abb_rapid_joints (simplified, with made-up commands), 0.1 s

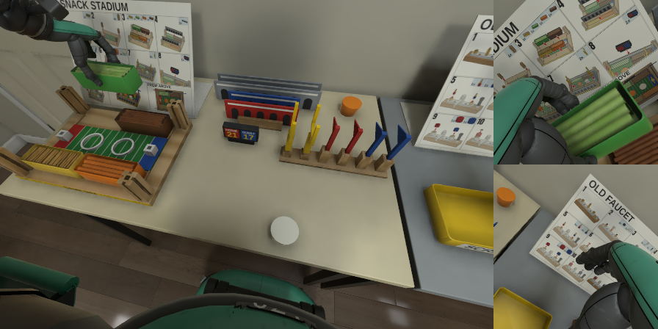R joints 110 104 -74 123 -89 79 -161, 402 -412 285, 0 0 -100, 100 2 0, 96, tips 15 -12 123, 21 106 124, 4 106 125, -13 107 122, -28 104 102. L joints 87 88 -72 97 85 -60 10, 521 479 179, -1 0 -100, -100 0 1, 49, tips 15 -13 124, 24 -76 125, 7 -76 125, -10 -42 56, -22 -42 51. Torso joints 223. Base. Head 13 48. Camera 139 18 460, 53 15 -83, 22 -97 -3
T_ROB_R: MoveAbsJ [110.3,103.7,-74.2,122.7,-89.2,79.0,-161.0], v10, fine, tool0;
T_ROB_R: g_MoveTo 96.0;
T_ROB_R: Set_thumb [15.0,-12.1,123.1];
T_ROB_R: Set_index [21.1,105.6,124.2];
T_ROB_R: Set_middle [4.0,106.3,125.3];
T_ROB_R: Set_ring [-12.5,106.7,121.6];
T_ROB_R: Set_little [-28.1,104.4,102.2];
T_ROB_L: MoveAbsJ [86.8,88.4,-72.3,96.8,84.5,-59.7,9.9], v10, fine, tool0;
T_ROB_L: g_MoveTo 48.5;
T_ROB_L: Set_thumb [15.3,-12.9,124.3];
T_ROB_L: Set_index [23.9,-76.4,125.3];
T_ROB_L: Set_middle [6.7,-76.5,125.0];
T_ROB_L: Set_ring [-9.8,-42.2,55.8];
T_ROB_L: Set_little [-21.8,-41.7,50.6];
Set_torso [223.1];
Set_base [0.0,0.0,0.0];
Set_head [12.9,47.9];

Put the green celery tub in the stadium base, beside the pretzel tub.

T_ROB_L: MoveAbsJ [85.7,91.1,-71.5,90.1,90.6,-58.8,-0.8], v300, fine, tool0;
T_ROB_L: g_MoveTo 34.1;
T_ROB_L: Set_thumb [16.0,-35.6,120.3];
T_ROB_L: Set_index [22.7,-64.6,123.4];
T_ROB_L: Set_middle [6.3,-64.7,122.0];
T_ROB_L: Set_ring [-9.9,-42.4,55.7];
T_ROB_L: Set_little [-21.1,-40.9,51.3];
